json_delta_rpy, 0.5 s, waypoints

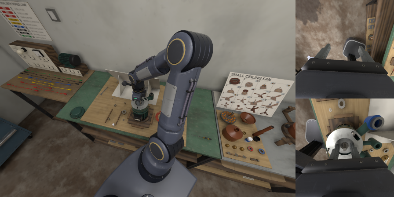R 363 -332 205, 0 0 -100, 49 -87 0, 35. L 436 400 324, 0 -1 -100, 26 -96 1, 92. Base. Head -46 52. Camera 25 -55 792, 43 -45 -78, -72 -69 0

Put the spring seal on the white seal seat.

{"right": {"position": {"x": -1.2, "y": -6.0, "z": 31.5}, "rotation": {"roll": 0.4, "pitch": -0.2, "yaw": -1.0}, "grip": 0.36}}
